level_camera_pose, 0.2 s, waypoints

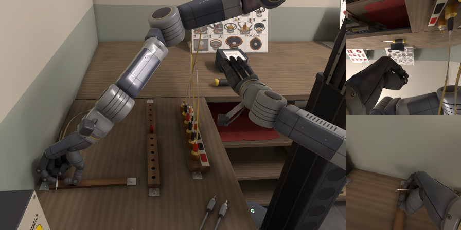R -251 489 418, -7 91 -41, -100 -4 8, 8, tips 18 31 105, 18 64 108, 6 43 74, -10 40 66, -22 39 60. L 162 297 725, -46 -46 76, -39 -66 -64, 0, tips 15 -41 123, 22 -51 126, 4 -50 125, -12 -51 122, -27 -53 109. Base. Camera 493, 2 56 83, 100 -3 0
R437622354493591459400496508008t500500500i500500500m500500500r500500500l500500500 L540574431454454576461434436000t500500500i500500500m500500500r500500500l500500500 B500500500

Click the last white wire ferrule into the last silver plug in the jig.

R441622355497591458400497501009t499498502m500500499 L541574431t500498499i499503499m500501500
